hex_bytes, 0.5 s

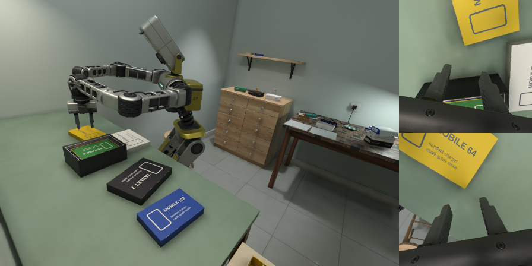R -607 410 1049, 0 100 0, -97 0 -24, 44. L -503 410 847, 0 100 0, 87 0 50, 44. Base. Camera 526, 5 41 91, 99 -11 0

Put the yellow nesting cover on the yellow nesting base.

8008008008008008009AA8E179B803807804B32994800800800
